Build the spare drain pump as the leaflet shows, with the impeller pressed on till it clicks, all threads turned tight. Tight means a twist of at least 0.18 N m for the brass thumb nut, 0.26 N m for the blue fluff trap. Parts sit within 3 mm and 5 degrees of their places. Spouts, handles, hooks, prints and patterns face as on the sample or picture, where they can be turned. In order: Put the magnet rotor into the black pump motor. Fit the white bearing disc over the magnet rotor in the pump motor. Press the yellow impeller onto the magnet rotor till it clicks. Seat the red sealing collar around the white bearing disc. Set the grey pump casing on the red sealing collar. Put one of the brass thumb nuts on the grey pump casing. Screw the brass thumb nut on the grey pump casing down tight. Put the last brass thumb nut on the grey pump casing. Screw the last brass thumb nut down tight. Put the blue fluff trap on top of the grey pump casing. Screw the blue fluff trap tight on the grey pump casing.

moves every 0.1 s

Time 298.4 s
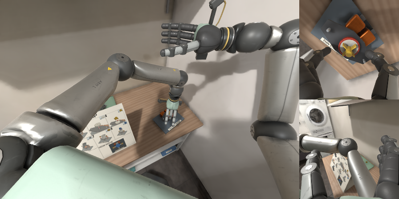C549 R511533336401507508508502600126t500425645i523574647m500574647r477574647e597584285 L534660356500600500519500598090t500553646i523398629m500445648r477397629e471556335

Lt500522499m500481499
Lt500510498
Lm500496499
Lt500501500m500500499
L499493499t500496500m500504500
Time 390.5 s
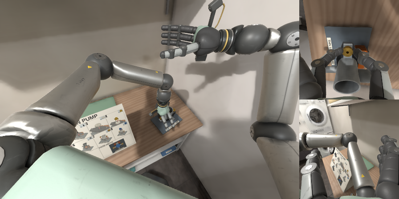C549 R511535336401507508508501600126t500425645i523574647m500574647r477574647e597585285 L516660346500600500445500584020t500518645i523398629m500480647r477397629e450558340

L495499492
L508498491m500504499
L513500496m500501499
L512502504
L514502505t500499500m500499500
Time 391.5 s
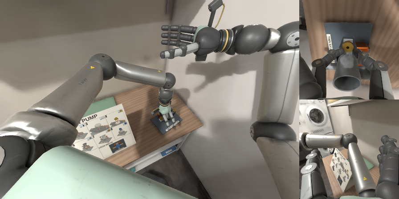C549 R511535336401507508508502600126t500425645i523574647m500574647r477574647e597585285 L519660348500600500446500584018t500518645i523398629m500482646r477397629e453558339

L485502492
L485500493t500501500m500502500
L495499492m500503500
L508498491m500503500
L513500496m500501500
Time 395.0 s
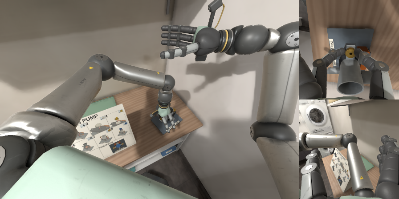C549 R511535336401507508508502600126t500425645i523574647m500574647r477574647e598585285 L518660345499600500445500584019t500520645i523398629m500484647r477397629e452558339

L514502505
L514500504
L504499505t500497499
L492498507t500496499
L487500502
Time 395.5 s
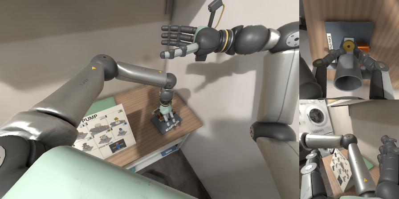C549 R511535336401507508508502600126t500425645i523574647m500574647r477574647e597585285 L520660348499600500446500584018t500519645i523398629m500483647r477397629e454558339

L487502494t500499500
L485502492
L485500493t500501500m500503499
L495498493
L507498491m500504498
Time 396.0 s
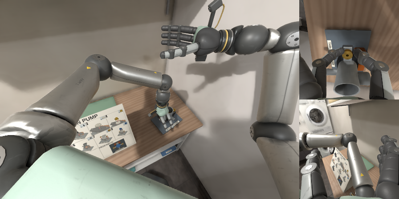C549 R511535336401507508508502600126t500425645i523574647m500574647r477574647e598585285 L515661345500600500446500584018t500519645i523398629m500482647r477397629e449559340

L513500496m500501499
L513502503
L514501505t500499500m500499501
L513500504t500497500
L504499505e504497499
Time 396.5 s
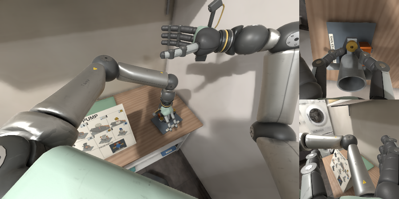C549 R511535336401507508508502600126t500425645i523574647m500574647r477574647e598585285 L522661347499600500446500584020t500521645i523398629m500483647r477397629e455559339

L493498507t500496500
L487500502t500497500
L486502494t500499500
L485502492t500501500
L485500493t500501500m500503499
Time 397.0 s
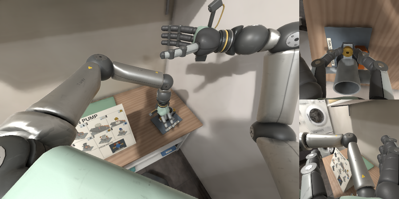C549 R511535336401507508508502600126t500425645i523574647m500574647r477574647e597585285 L516661346500600500446500584020t500518645i523398629m500480647r477397629e450558340

L496498492m500505499
L508498491
L513500496m500501500
L512502504
L514501505m500499500
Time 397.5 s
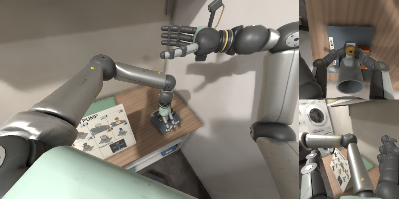C549 R511535336401507508508502600126t500425645i523574647m500574647r477574647e598585285 L519661345499600500445500584019t500521646i523398629m500484647r477397629e453559339

L514501504
L504499505t500497499
L492498506t500496499
L486499502
L486502495t500499500
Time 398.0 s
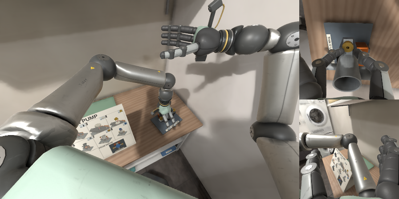C549 R511535336401507508508502600126t500425645i523574647m500574647r477574647e597585285 L519660348500600500446500584019t500518645i523398629m500482647r477397629e453559339

L485502492
L485501493t500501500
L496499492m500503500
L508498491m500503500
L513500496
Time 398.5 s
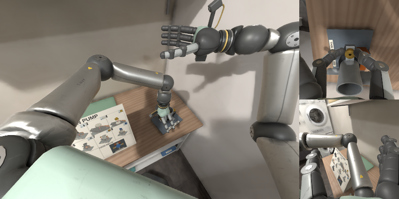C549 R511535336401507508508502600126t500425645i523574647m500574647r477574647e598585285 L517661344499600500446500584018t500519645i523398629m500483647r477397629e450559339

L512502503m500501500
L514501505t500499500m500499500
L515500503m500499500e516500498
L510500500t500497500e512499499
L504500499t500496500e504499499
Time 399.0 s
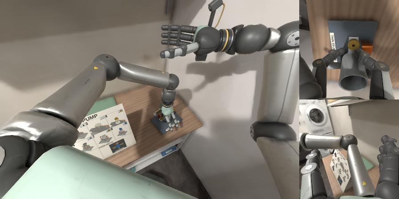C549 R511534336401507508508502600126t500425645i523574647m500574647r477574647e597585285 L522660346499600500446500584020t500520645i523398629m500483647r477397629e456558339

Lt500496499
L499500498
L498500498500498500500t500498499m500499500
L493499498500490500500t500503499m500495500
L488498498500481500500t500505500m500494500
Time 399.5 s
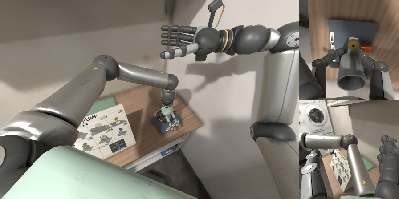C549 R511535336401507508508502600126t500425645i523574647m500574647r477574647e597585285 L521660346499600500438500578021t500519644i523398629m500481647r477397629e455559339

L488504498500482500500t500507500
L492509499500488500500t500506500
L495507499500494500500t500505500
Lt500502500
L500499500t500500501
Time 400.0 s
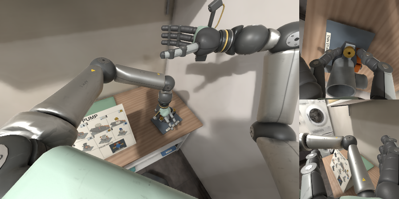C549 R511535336401507508508502600126t500425645i523574647m500574647r477574647e598585285 L518663346499600500426499568032t500526645i523398629m500477647r477397629e452562339

Lt500499500
Lm500502500
Lt500496500m500506500
Lt500492500
Lt500495500m500506500
Lt500495500m500501500
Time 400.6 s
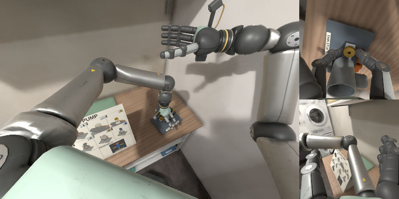C549 R511535336401507508508502600126t500425645i523574647m500574647r477574647e597585285 L518663346499600500426500568023t500522645i523398629m500481647r477397629e452562339

Lt500495498m500510496
Lt500482492i500505504m500529486r500505504
Lt500471485i500506505m500543473r500506505
Lt500468482i500506505m500546468r500506505
Li500506505r500506505
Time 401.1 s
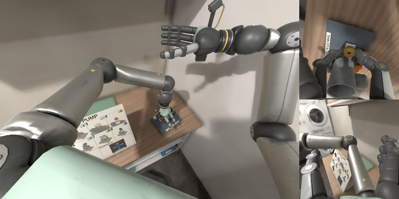C549 R511535336401507508508502600126t500425645i523574647m500574647r477574647e597585285 L518663346499600500426500568017t500519644i523403634m500484646r477403634e452562339

L500499499500501500500t500469483i500506505r500506505
L500500499500507500500i500507505r500507505
L500500499500514500500i500507504r500507504
L500500499500521500500i500506504r500505503
L500501499500525500500i500507504r500506503
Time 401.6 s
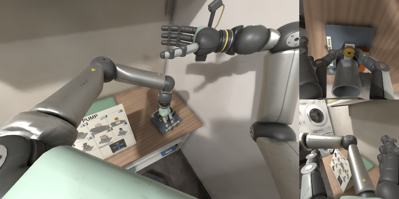C549 R511535336401507508508502600126t500425645i523574647m500574647r477574647e598585285 L519663346500600499445500583017t500519644i523413641m500484646r477412640e453561339

L499501499501526500500i500507504r500507504
L499501499501526500500i500504502e504493500
L499501499500520500500i500503501r500506503
L500501499500513500500i500503501
hold
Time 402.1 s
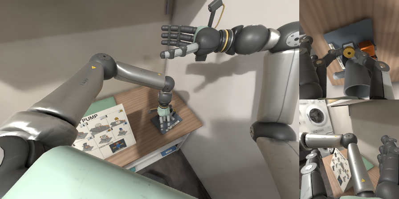C549 R511535336401507508508502600126t500425645i523574647m500574647r477574647e598585285 L518663346500600500478500598017t500518644i523420644m500483646r477421645e454557339

Li500503501r500502501
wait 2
Lt500484493m500526488
L499500499t500501500i500499500m500501500r500499500
L499499499m500500501
L500499499500498500500m500499500
L500499499500490500500t500500499
L499499499500479500500t500501500m500500499
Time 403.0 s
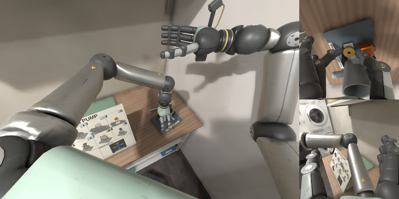C549 R511535336401507508508502600126t500425645i523574647m500574647r477574647e597585285 L518663346500600500468500595023t500521644i523421645m500480647r477421645e453558339

L499499499500469500500t500503500m500498499
L500498499500464500500t500503500
L499498498500471500500
L499499498500481500500i500490495m500498500r500491494e503503500
L500499499500490500500t500501501i500486492r500485490
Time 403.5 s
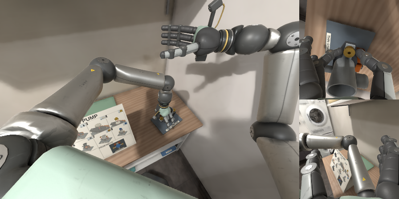C549 R511535336401507508508502600126t500425645i523574647m500574647r477574647e598585285 L518663346500600500428500569027t500524644i523419644m500479646r477420644e452561339

Li500483489r500483489
Li500488491r500487491
L499499499500500500500i500490492r500492494
Lt500499500i500493494m500501500r500493494
Lt500495500i500495496m500504500r500495496
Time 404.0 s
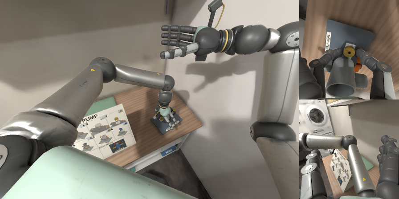C549 R511535336401507508508502600126t500425645i523574647m500574647r477574647e597585285 L518663346500600500426500567028t500524645i523399630m500478646r477400631e452561339

hold
Lt500495500m500504500
Lt500498500m500504500
Lt500494498i500501501m500508498r500501501
Lt500482492i500505504m500526488r500505504
Lt500471485i500506505m500540475r500506505
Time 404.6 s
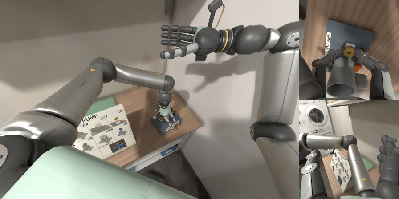C549 R511535336401507508508502600126t500425645i523574647m500574647r477574647e597585285 L518663346500600500426500567019t500519644i523400631m500483646r477400631e452561339

Lt500468482i500506505m500544470r500506505
L500499499t500468483i500506505r500506505
L500500499500501500500i500506505r500506505
L500500498500507500500i500507505r500507505
L500500498501515500500i500507504r500507504
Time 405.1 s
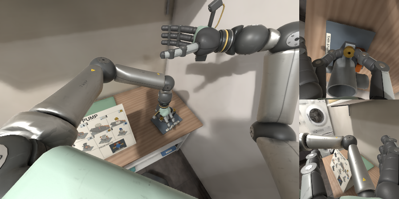C549 R511535336401507508508502600126t500425645i523574647m500574647r477574647e598585285 L518663346500600500431500573017t500518644i523409638m500483645r477409638e452561339

L500501498501521500500i500507504r500506504
L500501498500525500500i500507504r500507504
L500501498500527500500i500507504r500507504
L500501498500526500500i500507503r500504502
L500501498500520500500r500503501
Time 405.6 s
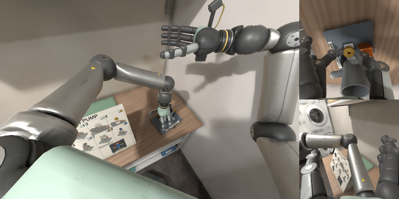C549 R511535336401507508508502600126t500425645i523574647m500574647r477574647e598585285 L519663346500600500467500594017t500518644i523419644m500483645r477418643e453559339

L500501498500513500500i500504502r500503501
L500501498500506500500
Lr500503501
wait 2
Lt500484493m500525489
L500500498t500499500m500501500r500499500
Lt500501500m500500501
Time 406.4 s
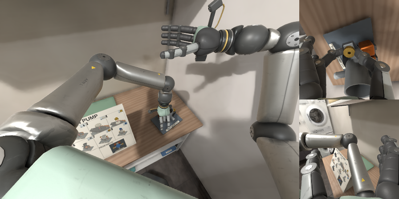C549 R511535336401507508508502600126t500425645i523574647m500574647r477574647e598585285 L519663346500600500478500598020t500520644i523422645m500482646r477421645e453558339

L499499499500498500500m500499500
L499498499500489500500t500500499
L499496499500479500500t500500499m500500499e500501500
L499494499500476500500m500500499
L500494499500480500500
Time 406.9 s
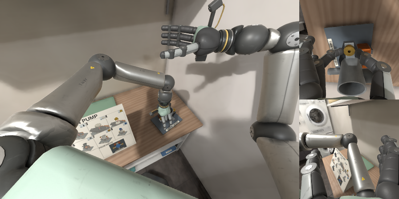C549 R511535336401507508508502600126t500425645i523574647m500574647r477574647e597585285 L518662346500600500451500587023t500521644i523422645m500481645r477421645e452558339

L501493503500488500500
L502492508
L502494507t500501501i500491496m500499501r500492496
Lt500502501i500486492m500498501r500486492
Li500486492m500498501r500483490
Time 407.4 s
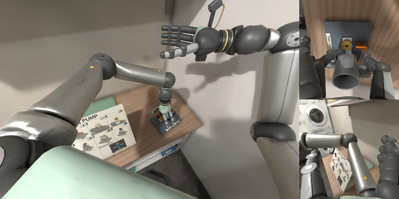C549 R511535336401507508508502600126t500425645i523574647m500574647r477574647e597585285 L519659349500600500446500584024t500522644i523415642m500480646r477415642e453557339

Lt500502501i500488492m500498501r500487491
Lt500500501i500487490m500500501r500488491
L499500499t500496500i500490492m500504500
L499502498t500492498i500495496m500512496r500497497
L495504495t500499500i500497497m500501500r500498498
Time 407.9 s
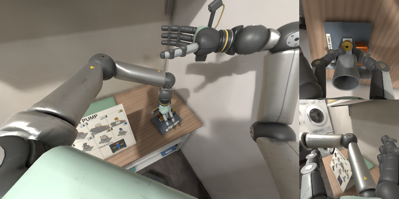C549 R511535336401507508508502600126t500425645i523574647m500574647r477574647e597585285 L519660348500600500446500584019t500519644i523398630m500482646r477399630e453558339

L491504492t500499500i500499499m500501500r500499499
L485502492t500490497i500501501m500517494r500502502
L485501492500500501500t500479491i500503503m500532484r500506505
L494500492t500477489i500506505m500536480
L506498493t500507503i500497497m500495502r500497498
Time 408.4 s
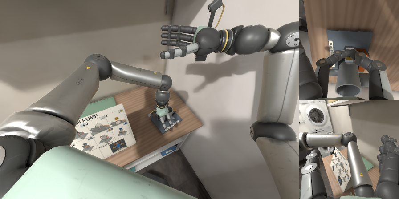C549 R511535336401507508508502600126t500425645i523574647m500574647r477574647e598585285 L515661344499600500445500584000t500509641i523403634m500497641r477403634e449558340

L514499497t500511504m500486506
L516502503t500510504i500496497
L516502506t500508503i500496496
L514500505
L504500506
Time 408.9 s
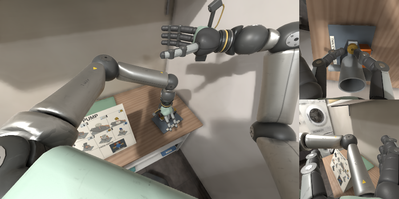C549 R511535336401507508508502600126t500425645i523574647m500574647r477574647e598585285 L521660347499600500445499584018t500519645i523398630m500483647r477398629e455559339

L493500508
L487502503
L487502494t500500501
L486501492t500498500m500502500
L487499493t500498499
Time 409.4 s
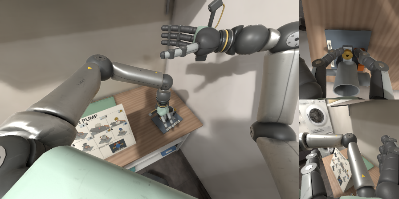C549 R511535336401507508508502600126t500425645i523574647m500574647r477574647e598585285 L515661346500600500445500584020t500520646i523397629m500482647r477398629e450559339

L497497491
L509497490
L514500496e517500499
L513502504e514499498
L512501506
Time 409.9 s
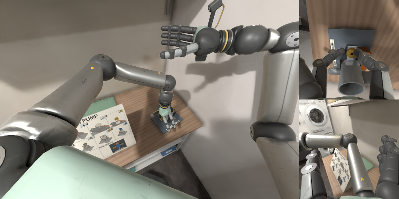C549 R511535336401507508508502600126t500425645i523574647m500574647r477574647e598586285 L519661345499600500445500584018t500519644i523397629m500483647r477398629e453559339

L513500505
L503501506
L494500508
L488501503
L487503495t500501501
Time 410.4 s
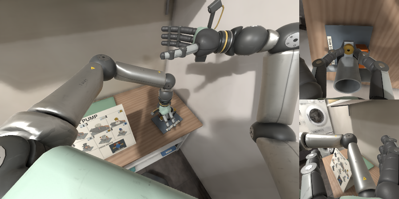C549 R511536336401507508508502600126t500425645i523574647m500574647r477574647e597586284 L518661347500600500446500584019t500518645i523397629m500482647r477398629e453559339

L485502492
L486499493
L497497492
L509497490
L513500495
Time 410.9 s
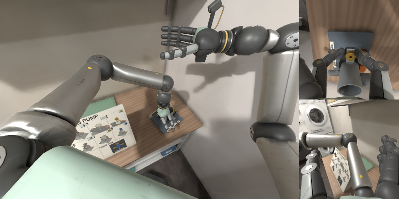C549 R511535336401507508508502600126t500425645i523574647m500574647r477574647e598586285 L517661344500600500445500584018t500519645i523397629m500483647r477398629e450559339

L512502504
L512501506
L515500504
L511502502
hold
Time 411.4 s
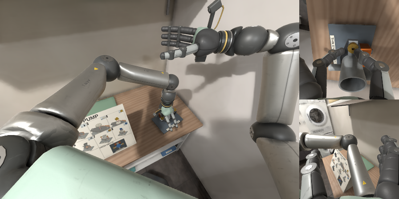C549 R511535336401507508508502600126t500425645i523574647m500574647r477574647e598586285 L522661347499600500445499584019t500519645i523397629m500483647r477398629e457559339

Lt500499500
hold
L502502498500499499500t500501500m500498500
L498501500500491499500t500504500m500495500
L494501502499482499500t500506500m500494500
L492505503499483499500t500507500
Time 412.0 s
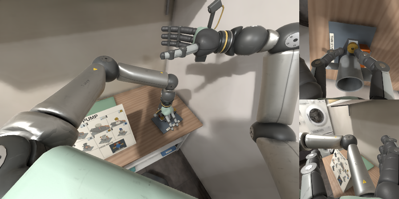C549 R511535336401507508508502600126t500425645i523574647m500574647r477574647e598586285 L522661347499600500438499578022t500520644i523397629m500480647r477398629e455560339

L493509502500488499500t500507500
L496506500500494500500t500505500
Lt500501500
L500500498t500499500
Lt500498500
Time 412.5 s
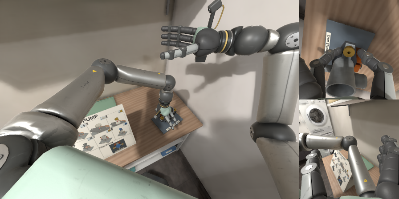C549 R511535336401507508508502600126t500425645i523574647m500574647r477574647e598586285 L519663347499600500427500568032t500527645i523397629m500477647r477398629e453562339

hold
hold
Lt500497500m500505499
Lt500494500m500506499
Lm500506500
Lm500505500
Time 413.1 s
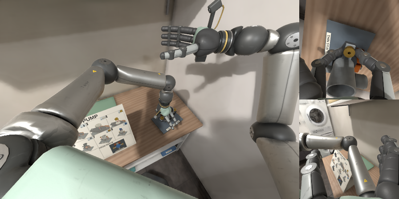C549 R511535336401507508508502600126t500425645i523574647m500574647r477574647e597586285 L519664347499600500427500568022t500521645i523397629m500481647r477398629e453563339

Lt500501500m500501500
Lt500488496i500502502m500519492r500503502
Lt500476489i500504504m500535480r500506505
Lt500468482i500506505m500545468r500506505
Lt500469483i500506505m500544470r500506505
Lt500469483i500506505m500544470r500506505
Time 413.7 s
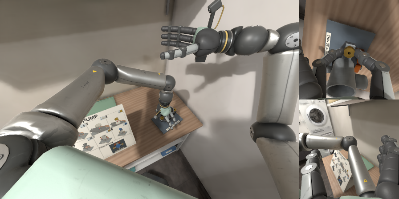C549 R511535336401507508508502600126t500425645i523574647m500574647r477574647e597586285 L519664347499600500427500568017t500519644i523403634m500484646r477405635e453563339

L500499499500504500500i500506505r500507505
L500500499500511500500i500507505r500507504e504495500
L500500499501518500500i500506504r500506504
L499500499501524500500r500507504
L499501499500527500500i500504503m500545470r500507504
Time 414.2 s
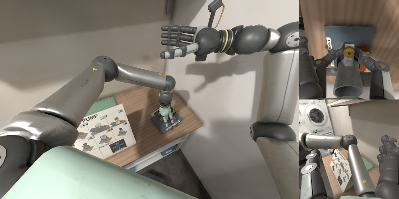C549 R511535336401507508508502600126t500425645i523574647m500574647r477574647e597585285 L519663348500600500445500584017t500519644i523411640m500484646r477413641e454560339

L499501499500527500500t500470484i500505503r500505503
L499501499500523500500i500503502r500504502
L500501499500517500500i500500499r500503501
L500501499500510500500i500500499r500502501
Li500501500r500502501
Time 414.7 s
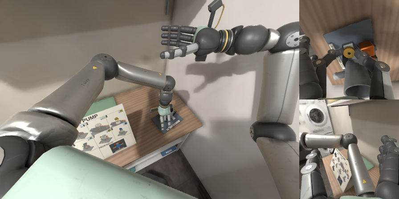C549 R511535336401507508508502600126t500425645i523574647m500574647r477574647e598585285 L520664348500600499478500598017t500519644i523415642m500483646r477420644e455558339

Li500505503r500502501
Li500506503
hold
L499501499500502500500
L499501499500505500500i500502501r500501500
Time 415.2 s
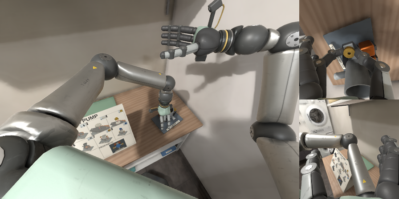C549 R511535336401507508508502600126t500425645i523574647m500574647r477574647e598585285 L519664348500600499480501598017t500519644i523421645m500483646r477422645e455558339

L500501499501505500500
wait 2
L500500499t500476489m500536480
Lt500492497m500514495
L500499499t500501500m500501500
L499497499m500499500
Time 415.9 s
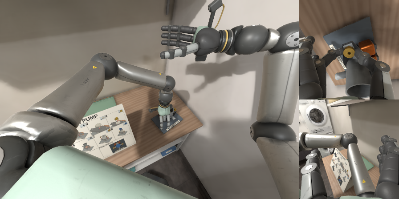C549 R511535336401507508508502600126t500425645i523574647m500574647r477574647e598585285 L519663348500600500484500599020t500520644i523422645m500482646r477423645e455557339

L499490499
L498482500t500500499
L489476506
L477477514500501500500t500501500i500492496m500499500r500492496e480481502
L463485525t500501501i500486492r500484491
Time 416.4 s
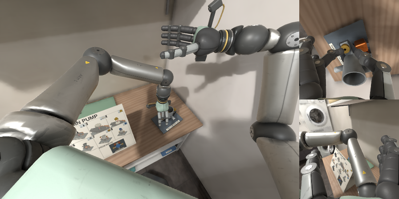C549 R511535336401507508508502600126t500425645i523574647m500574647r477574647e597585285 L516656350500600500484500599021t500521643i523422645m500481646r477423645e449551340

L453495532t500501501i500481488m500498500r500483491
L448499535t500501501i500487491r500484489
L448499533500501500500t500501501i500489491r500489492
L447499530i500493494r500493494
L446499527
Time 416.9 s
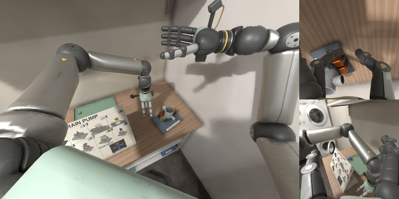C549 R511535336401507508508502600126t500425645i523574647m500574647r477574647e598586284 L488654368500600500486500599025t500522645i523401631m500480646r477399631e429549338

L443500524500501501500r500499499e469496493
L443500520i500498499m500499501r500496497e471496492
L440499517r500496496e469498490
L439499512r500498498e468499488
L439499507501501500500r500499499e466499485
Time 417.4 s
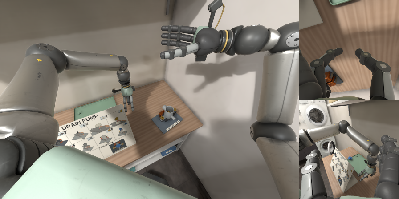C549 R511535336401507508508502600126t500425645i523574647m500574647r477574647e598586285 L460654378500600499487501599026t500523645i523397629m500479647r477398630e410547332

L439499502e466498483
L439499496e466500481
L440499492500501501500e466503479
L440500487e464509475
L441499483
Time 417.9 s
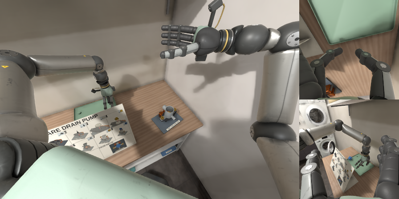C549 R511535336401507508508502600126t500425645i523574647m500574647r477574647e598585285 L423653377500600500489500599026t500523645i523397629m500478647r477397629e389547320

L442499478500501500500
L444499474
L446499470500501501500
L448499468
L450499465
